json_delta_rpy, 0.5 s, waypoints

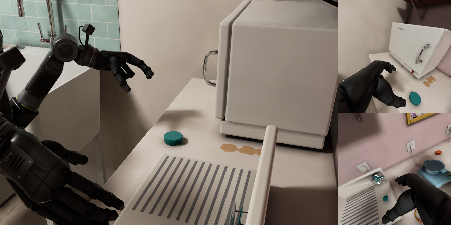R 453 -8 208, 39 66 -64, 79 -60 -14, 96, tips 15 -12 123, 21 106 124, 4 106 125, -13 107 122, -28 104 102. L 286 528 157, 75 -12 -65, -26 -96 -13, 87, tips 15 3 124, 24 -97 126, 6 -99 125, -10 -40 67, -21 -39 59. Camera 698 -391 533, -29 85 -43, 95 32 0

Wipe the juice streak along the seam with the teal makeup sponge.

{"right": {"position": {"x": 0.8, "y": -0.2, "z": 0.0}, "rotation": {"roll": 0.1, "pitch": 0.0, "yaw": 0.0}}, "left": {"position": {"x": 89.9, "y": -32.2, "z": -54.1}, "rotation": {"roll": -1.2, "pitch": 1.5, "yaw": 22.8}, "grip": 0.87, "thumb": {"thumb_x": -0.1, "thumb_y": -0.9, "thumb_z": -0.2}, "index": {"index_x": -0.6, "index_y": 1.5, "index_z": 0.0}, "middle": {"middle_x": 0.5, "middle_y": 2.7, "middle_z": 0.0}, "ring": {"ring_x": 0.0, "ring_y": -0.1, "ring_z": -1.7}, "little": {"little_x": 0.0, "little_y": -0.6, "little_z": 0.3}}}
